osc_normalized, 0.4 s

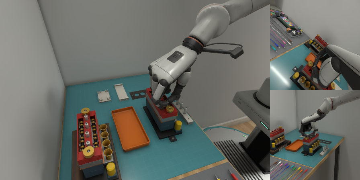R 679 102 116, 6 2 -100, 93 35 6, 0, tips 23 54 154, 28 77 156, 9 64 90, -15 60 80, -31 59 73. Base. Camera 845 469 462, -13 -80 -59, -99 16 1

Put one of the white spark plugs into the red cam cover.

[-0.001, -0.002, -0.060, 0.000, 0.000, 0.000, 1.00, 0.001, 0.005, -0.006, 0.001, -0.008, -0.009, 0.000, 0.000, -0.008, 0.000, 0.006, -0.005, 0.000, 0.000, 0.000, 0.000, 0.000, 0.000]
